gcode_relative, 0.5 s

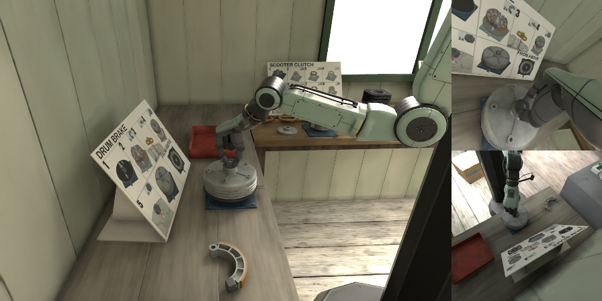R 487 -328 132, -1 0 -100, 53 -84 -1, 10, tips 19 35 148, 21 76 150, 8 52 83, -14 48 74. Camera 729 441 575, -25 -85 -45, -96 29 0

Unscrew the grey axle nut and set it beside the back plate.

G91 G1 X0.8 Y-0.2 Z0.5 A-0.1 B0.2 C30.7 S0.0
M100 (middle) 0.1 0.8 -4.0
M100 (ring) 0.0 1.9 -5.3
